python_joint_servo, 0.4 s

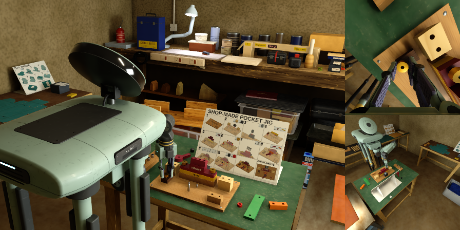R joints -75 109 72 144 65 84 -127, 497 -15 899, 0 0 -100, 83 -56 1, 27. Torso joints 618. Base. Camera -629 -658 1691, 82 45 -36, 49 -87 2
arm.servo_j([-1.301, 1.902, 1.265, 2.508, 1.136, 1.472, -2.210])
arm.gripper.move(0.027)
torso.move(0.618)
base.move(0.000, 0.000, 0.000)

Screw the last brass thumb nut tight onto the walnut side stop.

arm.servo_j([-1.253, 1.772, 1.233, 2.508, 1.184, 1.597, -1.553])
arm.gripper.move(0.019)
